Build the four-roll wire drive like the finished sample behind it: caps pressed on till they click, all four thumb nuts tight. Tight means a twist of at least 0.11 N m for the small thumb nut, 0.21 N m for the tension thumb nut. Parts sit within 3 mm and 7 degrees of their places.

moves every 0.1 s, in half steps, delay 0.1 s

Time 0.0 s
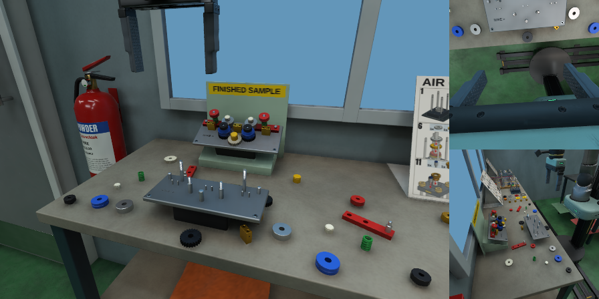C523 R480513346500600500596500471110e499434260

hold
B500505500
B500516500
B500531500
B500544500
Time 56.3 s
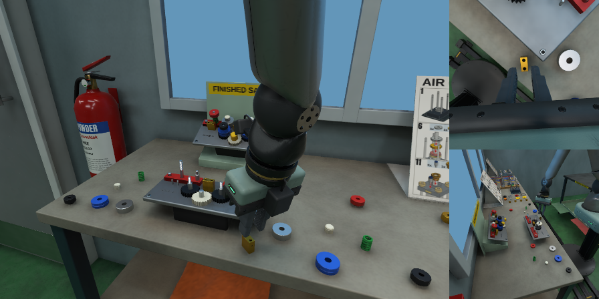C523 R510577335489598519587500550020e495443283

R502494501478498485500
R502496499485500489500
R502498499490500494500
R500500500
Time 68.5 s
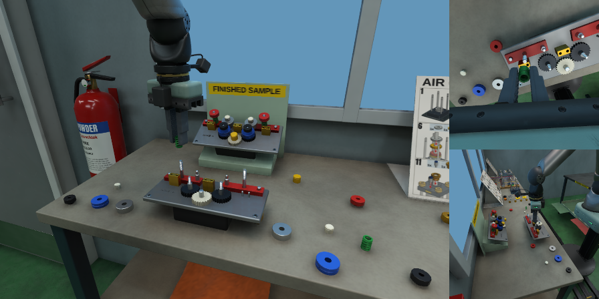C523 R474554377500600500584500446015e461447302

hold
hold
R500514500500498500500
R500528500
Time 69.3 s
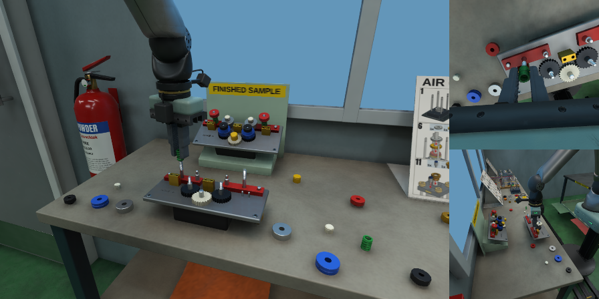C523 R474562377500600500585500447015e461449305

R500534500
R500536500
R500532500
R500524500
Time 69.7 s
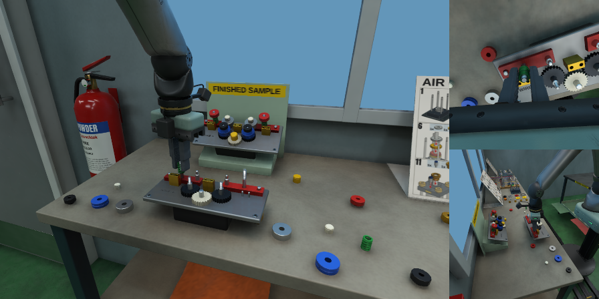C523 R474570377500600500585500447015e461452309

R500512500
hold
hold
R500502500499500498515
R500502500499500498507
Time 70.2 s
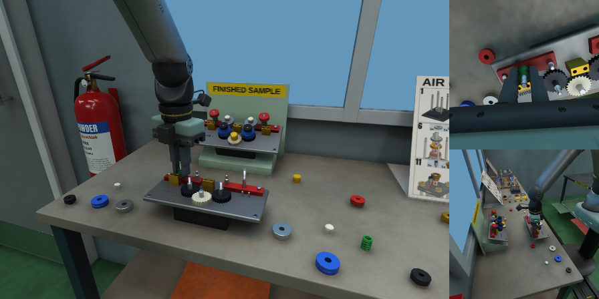C523 R474572377500600500585500447015e461454310

R500500500
hold
hold
hold
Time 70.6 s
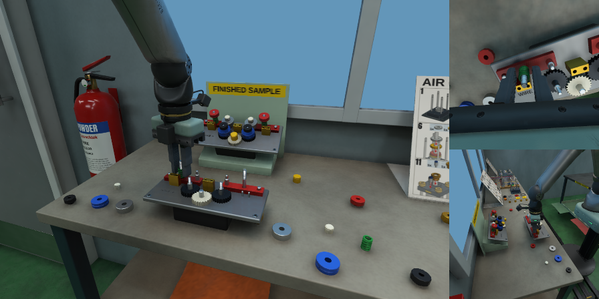C523 R474573377501600500585499447022e461454311

R500494500
R500482500
R500462500
R500444500
R493442498
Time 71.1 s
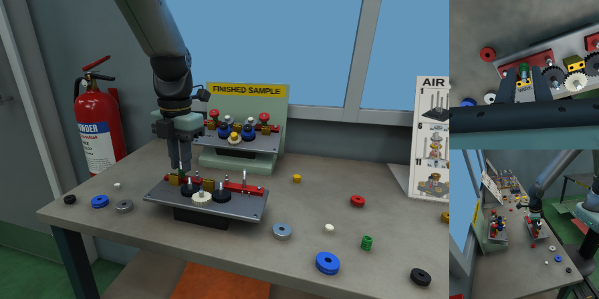C523 R474568377501600500585499447022e461452308

R483454496
R467482492498500501529
R450516484e474498494
R435542480500500500500
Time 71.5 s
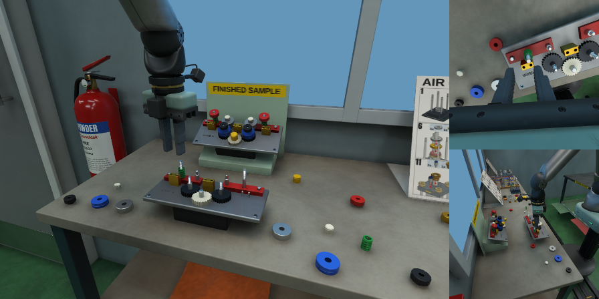C523 R470559376500600500585500447042e459448303

R424552476
R426552476
R430550479
R442542482
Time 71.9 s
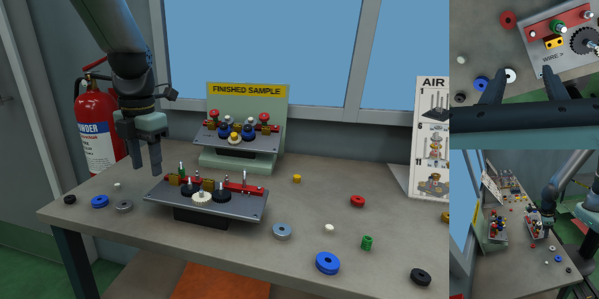C523 R454569371500600499585499447051e452450304

R453534485
R465524491
R478516493
R488508495
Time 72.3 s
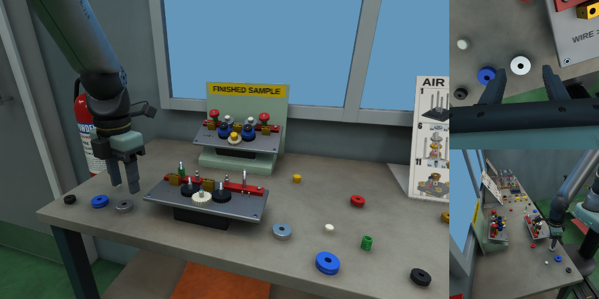C523 R443577368500600500585499447051e446452306

hold
hold
hold
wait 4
R501514502
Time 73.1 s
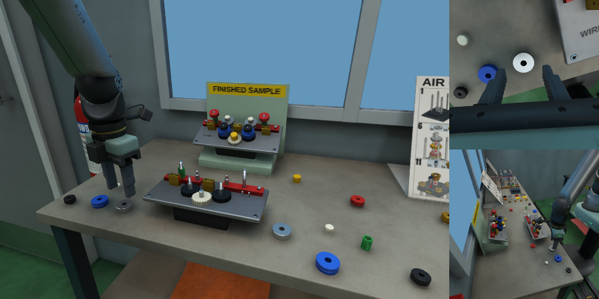C523 R442578367500600500585500447051e445453306

R501528502
R500540500
R500544500
R500536500
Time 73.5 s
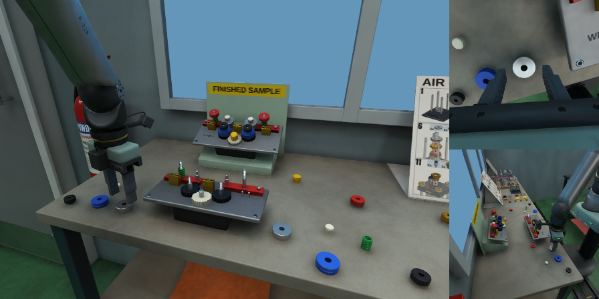C523 R442583367500600499585499447051e445455309

R500522500
R499510498501498502500
R500504500
hold
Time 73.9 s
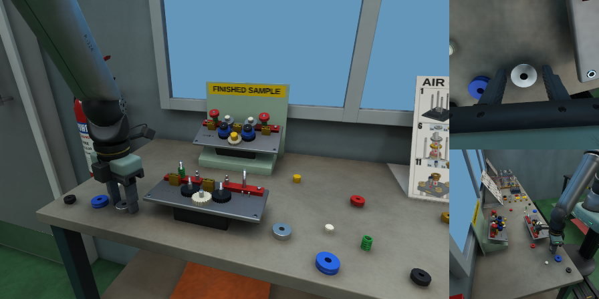C523 R442589367500600500585500447051e445458313

R500500500500500500481
hold
hold
hold
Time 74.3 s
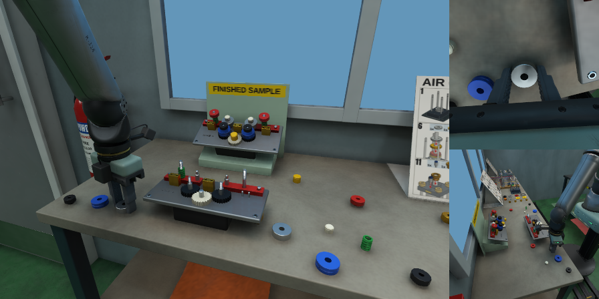C523 R442589367499600500585500447035e445458313

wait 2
R500486500
R502470501
R513450503500492500500
R528434505500480500500
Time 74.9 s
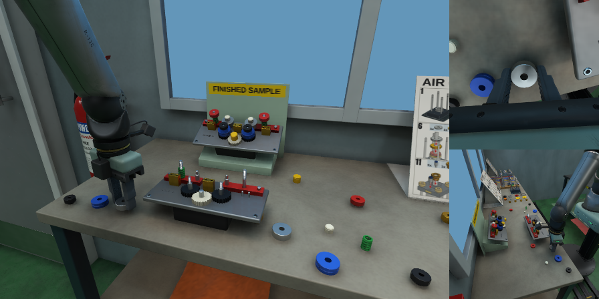C523 R442586367499600500585500447036e445457311

R547432506500466500500
R563442511500454500500
R571452513500448500500
R571456513500448500500
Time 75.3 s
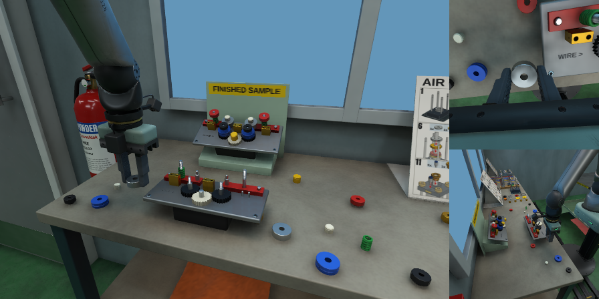C523 R452572369499600500595500470036e454450305

R571458513500448500500
R571460511499448498500
R569460511499452498500
R563462511498454501500
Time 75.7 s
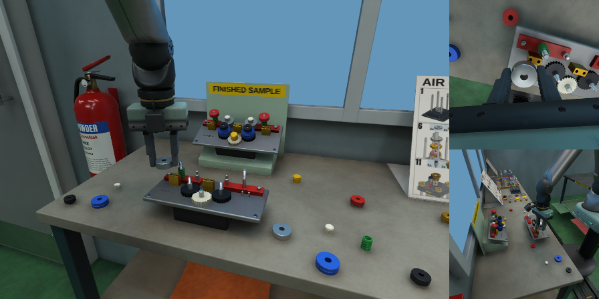C523 R468563372500600500599500510036e464447302

R554472509498460501500
R545482507500468500500
R531492507500478500500
R519500503500486500500
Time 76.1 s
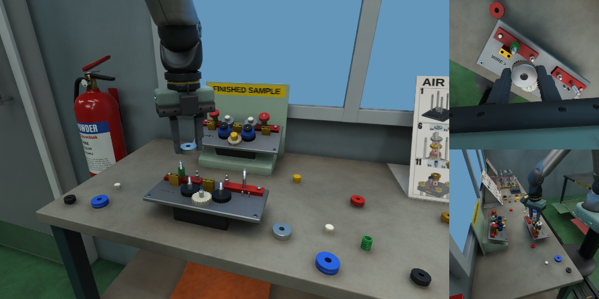C523 R480556374500600499592501540036e471446300

R509504502500492500500
R504504501
hold
hold
